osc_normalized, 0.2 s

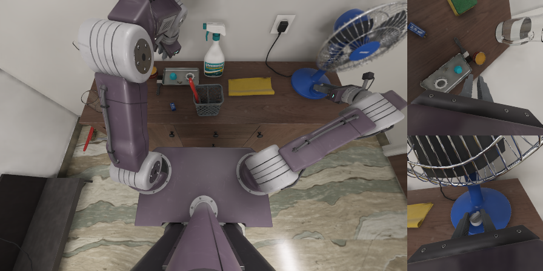R 502 -591 55, 79 18 -59, 22 -98 0, 30. L 567 183 186, 40 37 -84, 62 57 54, 14. Camera -2 -2 656, 36 0 -93, 1 -100 0

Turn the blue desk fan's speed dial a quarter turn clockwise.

[0.000, 0.001, 0.005, 0.000, 0.000, 0.000, 1.00, 0.000, 0.000, 0.000, 0.000, 0.000, 0.000, 0.75]
